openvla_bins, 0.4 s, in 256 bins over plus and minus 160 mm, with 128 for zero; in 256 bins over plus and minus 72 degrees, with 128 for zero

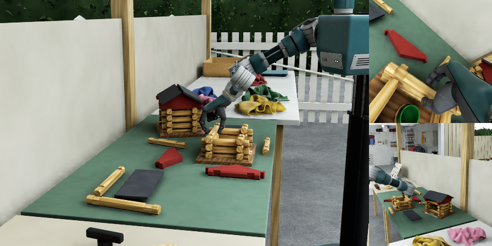R 107 27 1742, 1 97 24, -97 -5 22, 31, tips 15 24 124, 24 69 126, 6 69 125, -10 41 59, -22 40 53. Base. Camera 524, -1 -97 -23

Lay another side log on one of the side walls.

169 102 133 128 128 128 82 128 129 128 128 128 128 128 128 128 128 127 133 127 128 130 128 128 128
